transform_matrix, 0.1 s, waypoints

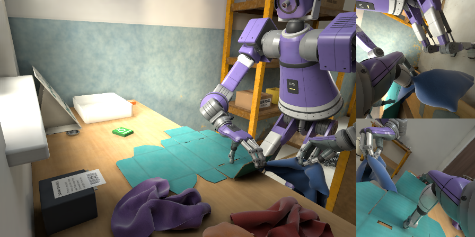R 482 141 777, 2 39 -92, 2 92 39, 96, tips 15 -19 118, 21 114 119, 4 116 119, -13 115 117. L 282 241 754, 42 -27 -87, 53 85 0, 0, tips -2 -46 120, 20 -41 122, 10 -53 128, -13 -48 122. Base. Camera 1036 560 1155, -53 -78 -33, -83 55 2
right matrix: -1.000 0.022 0.021 0.482 0.029 0.919 0.394 0.141 -0.011 0.394 -0.919 0.777; gripper: 0.096; thumb: 0.015 -0.019 0.118; index: 0.021 0.114 0.119; middle: 0.004 0.116 0.119; ring: -0.013 0.115 0.117
left matrix: -0.732 0.533 0.424 0.282 0.461 0.846 -0.268 0.241 -0.501 -0.001 -0.865 0.754; gripper: 0.000; thumb: -0.002 -0.046 0.120; index: 0.020 -0.041 0.122; middle: 0.010 -0.053 0.128; ring: -0.013 -0.048 0.122
base: 0.000 0.000 0.000

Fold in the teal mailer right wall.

right matrix: -1.000 0.015 0.016 0.481 0.021 0.841 0.541 0.130 -0.005 0.541 -0.841 0.772; thumb: 0.015 -0.015 0.119; index: 0.021 0.113 0.119; middle: 0.004 0.115 0.119; ring: -0.013 0.114 0.117
left matrix: -0.735 0.529 0.424 0.284 0.456 0.849 -0.268 0.242 -0.501 -0.004 -0.865 0.754; thumb: 0.017 -0.071 0.109; index: 0.018 -0.030 0.116; middle: 0.005 -0.037 0.120; ring: -0.013 -0.047 0.122
